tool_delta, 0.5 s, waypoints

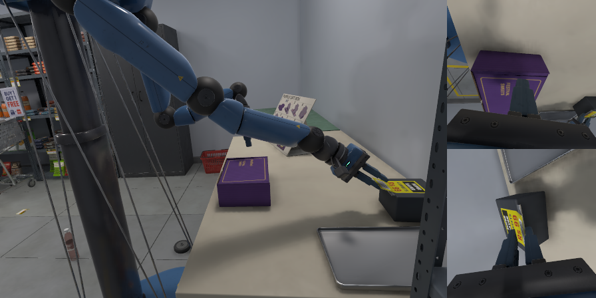R 407 329 664, 80 57 -18, -56 82 12, 16. L 76 285 1010, 10 93 -36, 97 -17 -16, 0. Base. Camera 1222, -3 28 96, 100 9 0

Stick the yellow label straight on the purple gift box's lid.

R500496499500500500484 L500500500 B500500500
